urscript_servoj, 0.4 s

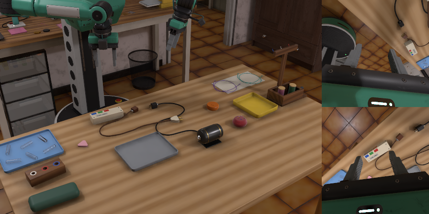R joints 108 44 -106 85 -76 88 -105, 661 -291 219, -1 1 -100, 59 81 0, 60. L joints 95 15 -88 62 -71 87 -103, 708 14 225, -11 -29 -95, 51 -84 20, 60. Torso joints 551. Camera 1874 -978 857, -67 53 -52, 63 78 0
servoj([1.8813, 0.7615, -1.8438, 1.4846, -1.3306, 1.5344, -1.8261]) # right
rq_move(117) # right
servoj([1.6667, 0.2546, -1.5337, 1.0749, -1.2405, 1.5242, -1.7909]) # left
rq_move(117) # left
set_torso([0.551])

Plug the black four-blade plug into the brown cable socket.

servoj([1.7998, 0.6142, -1.8551, 1.3396, -1.3388, 1.4541, -1.5119]) # right
servoj([1.5689, 0.1686, -1.5003, 0.8693, -1.2046, 1.4012, -1.6752]) # left
